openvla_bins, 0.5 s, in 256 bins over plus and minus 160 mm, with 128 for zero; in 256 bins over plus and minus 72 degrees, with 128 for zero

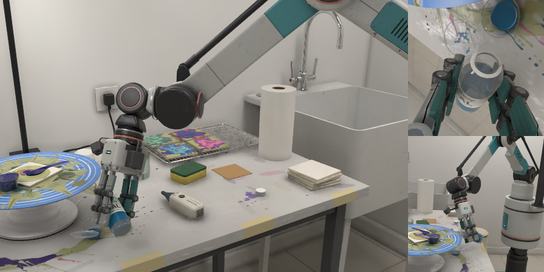R -194 169 936, -18 97 -17, 66 24 71, 40. Camera 534, 0 -95 -32

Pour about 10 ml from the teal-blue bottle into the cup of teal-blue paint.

119 134 118 116 124 123 81
